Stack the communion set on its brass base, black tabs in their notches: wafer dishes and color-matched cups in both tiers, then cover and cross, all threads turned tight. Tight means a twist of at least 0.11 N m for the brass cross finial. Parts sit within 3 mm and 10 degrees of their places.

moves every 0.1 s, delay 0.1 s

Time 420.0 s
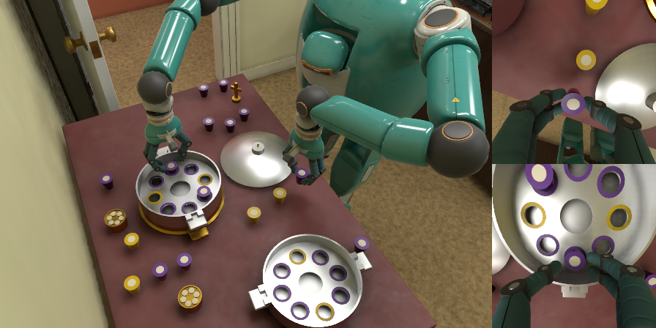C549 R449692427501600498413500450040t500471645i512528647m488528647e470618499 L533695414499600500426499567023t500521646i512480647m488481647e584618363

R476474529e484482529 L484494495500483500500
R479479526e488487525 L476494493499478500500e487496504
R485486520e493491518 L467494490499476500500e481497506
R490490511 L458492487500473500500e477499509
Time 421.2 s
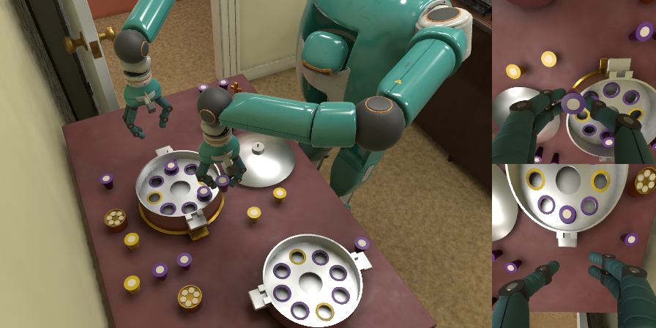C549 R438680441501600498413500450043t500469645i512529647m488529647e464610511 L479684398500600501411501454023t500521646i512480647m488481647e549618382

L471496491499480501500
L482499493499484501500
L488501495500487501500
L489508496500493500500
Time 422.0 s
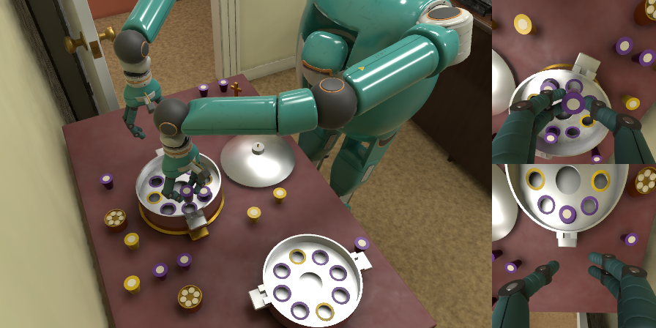C549 R438680441501600498413500450043t500469645i512529647m488529647e464611511 L464688393500600500432500427023t500521646i512480647m488481647e538622394

L500503500
L500502500
hold
hold
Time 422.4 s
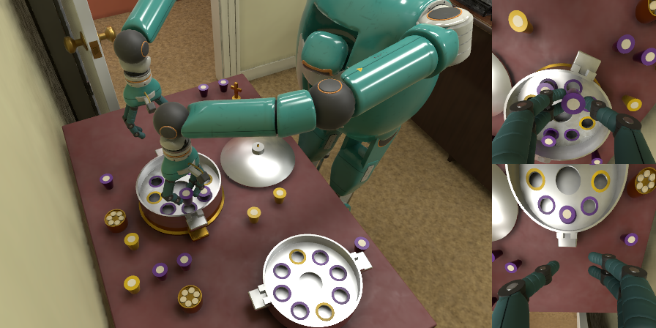C549 R438680441501600498413500450043t500469645i512529647m488529647e464611511 L464689393500600500432500427023t500521646i512480647m488481647e538623395

hold
L501506500
L501513501
L501518501
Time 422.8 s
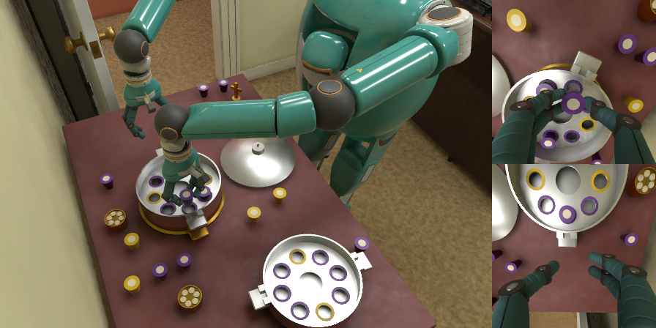C549 R438680441501600498413500450043t500469645i512529647m488529647e464611511 L464692393500600500432500427023t500521646i512480647m488481647e538624395

L500518500
L500514499
L500509499t500497499i500502499m500502499
L500505500t500499500i500501500m500501500
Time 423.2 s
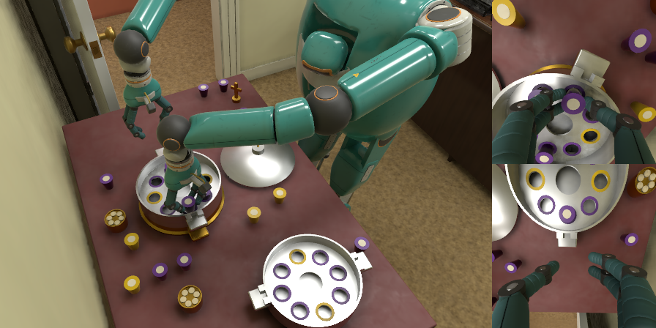C549 R438680441501600498413500450043t500469645i512529647m488529647e464611511 L464698393500600500432500427024t500521646i512480647m488481647e538627396

Lt500501500i500499500m500499500
Lt500502500i500498500m500498500
L500500500t500504500i500496500m500496500
Lt500504500i500495500m500495500
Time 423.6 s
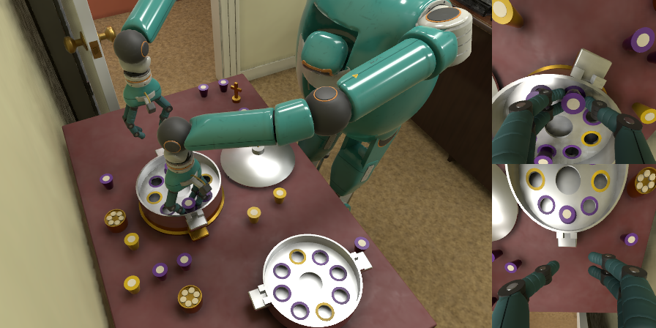C549 R438680441501600498413500450043t500469645i512529647m488529647e464610511 L464699393500600500432500427028t500524646i512478647m488479647e538628396

L500499500t500504500m500495500
L500494500t500502500
L500486499
L504476494
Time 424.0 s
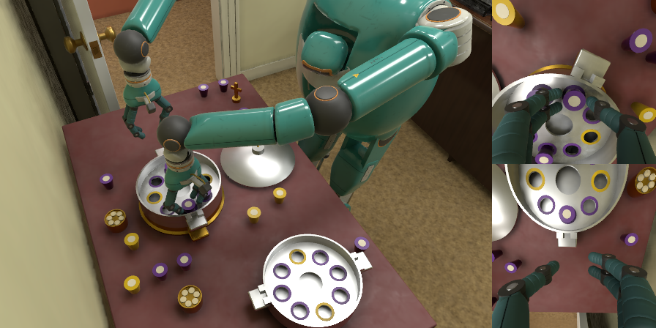C549 R438680441501600498413500450043t500469645i512529647m488529647e464611511 L464695393500600500432500427036t500527646i512474647m488474647e538626395

L509471486t500503500i500497500m500496500
L517476472i500496500
L525486460
L530492454
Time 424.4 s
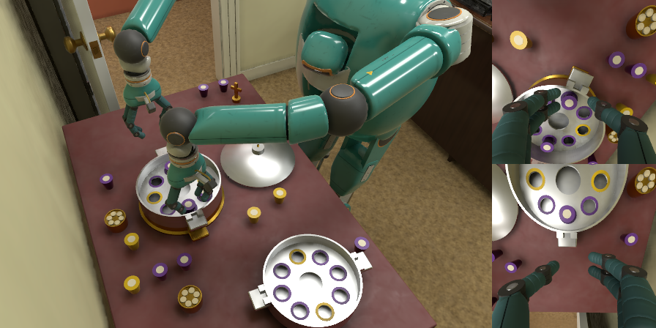C549 R438680441501600498413500450043t500469645i512529647m488529647e464611511 L473686379500600500432499427042t500530646i512471647m488471647e546620385

L531492451
L531492450
L531493451
L530493452
